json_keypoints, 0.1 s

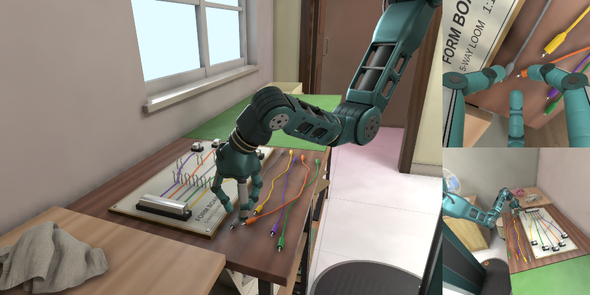R 314 419 41, 0 0 -100, -97 -23 0, 33, tips 0 -25 152, 21 12 153, -21 12 153. Base. Camera 11 852 400, 58 -73 -37, -80 -60 -7
{"arm": {"points": [313.5, 418.5, 161.4, 339.3, 425.1, 41.4, 288.0, 412.9, 41.3], "thumb": [0.0, -24.7, 152.2], "index": [21.4, 12.4, 152.7], "middle": [-21.4, 12.3, 152.6]}, "base": [0.0, 0.0, 0.000]}

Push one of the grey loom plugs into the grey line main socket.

{"arm": {"points": [315.7, 420.7, 169.3, 342.4, 428.6, 49.3, 289.2, 413.9, 49.2], "thumb": [0.0, -25.7, 152.2], "index": [22.4, 13.3, 152.7], "middle": [-22.4, 13.3, 152.6]}}
